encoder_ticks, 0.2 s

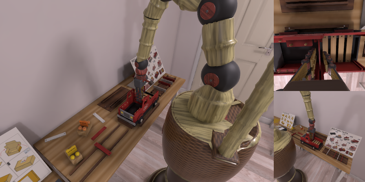R joints 32 22 43 101 0 14 -17, 409 -239 107, 0 0 -100, -26 -96 0, 22. Torso joints 423. Base. Camera 178 557 799, 25 -76 -60, -95 -32 1
2416,2299,2535,3198,2050,2207,1852,22,423,0,0,2048

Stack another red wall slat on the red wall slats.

2421,2255,2518,3224,2050,2242,1847,22,423,0,0,2048
